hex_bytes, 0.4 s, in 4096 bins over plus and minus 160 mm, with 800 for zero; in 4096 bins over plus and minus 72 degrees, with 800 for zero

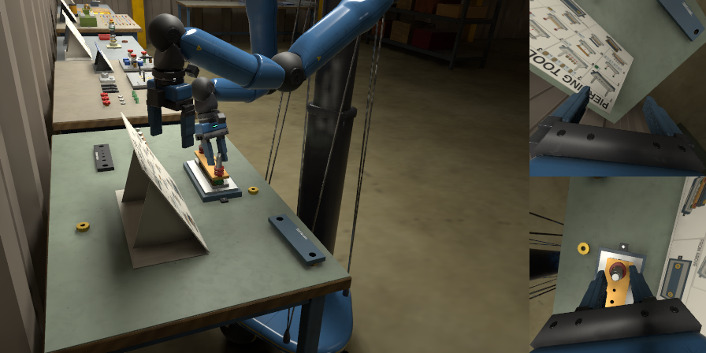R -121 572 1258, 23 94 -23, -72 0 -69, 41. L -193 365 924, 0 100 0, 80 0 -61, 94. Base. Camera 691, 2 44 90, 100 -5 0

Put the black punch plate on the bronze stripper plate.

4A089862F81376886E919800800800800800800000800800800
